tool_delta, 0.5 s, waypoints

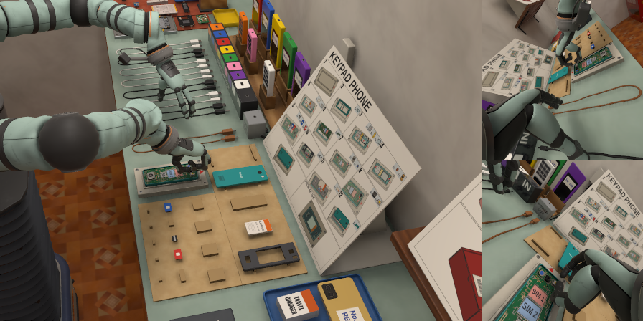R -78 891 947, 5 100 1, 98 -5 19, 2, tips 15 28 90, 15 50 92, 5 37 62. L -137 852 1145, 0 100 0, -76 0 66, 81, tips 13 10 103, 18 -89 104, 3 -90 105. Base. Camera 922, 2 67 74, 100 -4 0

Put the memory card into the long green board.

R492500492500500500499t500500500i500500500m500500500 L500500500500500499500 B499500500
